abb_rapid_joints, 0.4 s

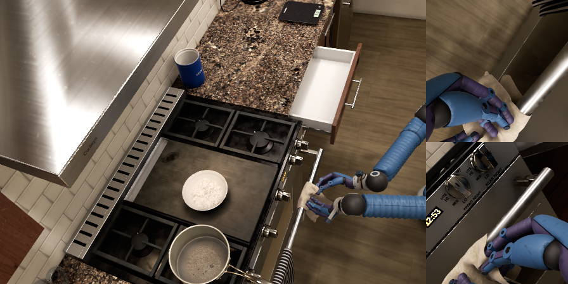R joints 30 5 -29 79 132 69 -14, 929 -153 763, 98 4 -19, -1 -96 -28, 0, tips 14 37 144, 24 47 143, 6 47 143, -10 42 138. L joints 57 1 -38 48 54 -66 146, 995 -117 773, 48 -83 -29, 21 -21 95, 0, tips 13 -43 142, 23 -43 142, 6 -49 143, -10 -42 138. Torso joints 367. Camera 1418 565 2310, -9 -61 -79, -92 36 -17
T_ROB_R: MoveAbsJ [29.7,4.8,-28.6,79.2,132.4,68.6,-14.3], vmax, fine, tool0;
T_ROB_R: g_MoveTo 0.0;
T_ROB_R: Set_thumb [14.2,37.3,143.5];
T_ROB_R: Set_index [23.7,47.3,142.5];
T_ROB_R: Set_middle [5.6,47.0,142.9];
T_ROB_R: Set_ring [-10.2,41.5,137.9];
T_ROB_L: MoveAbsJ [56.8,0.6,-38.5,47.5,54.3,-65.8,145.8], vmax, fine, tool0;
T_ROB_L: g_MoveTo 0.0;
T_ROB_L: Set_thumb [13.4,-42.9,142.1];
T_ROB_L: Set_index [23.2,-43.1,142.1];
T_ROB_L: Set_middle [6.3,-49.3,143.1];
T_ROB_L: Set_ring [-10.3,-41.9,137.6];
Set_torso [367.3];

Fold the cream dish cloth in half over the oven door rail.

T_ROB_R: MoveAbsJ [32.4,1.2,-24.6,79.2,139.2,77.4,-22.5], vmax, fine, tool0;
T_ROB_R: g_MoveTo 0.5;
T_ROB_R: Set_thumb [16.0,57.7,140.5];
T_ROB_R: Set_index [20.6,36.5,137.3];
T_ROB_R: Set_middle [5.4,39.0,139.1];
T_ROB_L: MoveAbsJ [56.8,0.6,-38.5,47.6,54.3,-65.8,145.9], vmax, fine, tool0;
T_ROB_L: Set_thumb [16.8,-58.9,139.1];
T_ROB_L: Set_index [20.3,-34.6,137.9];
T_ROB_L: Set_middle [5.7,-41.5,139.7];
T_ROB_L: Set_ring [-10.3,-41.8,137.6];
Set_torso [366.4];
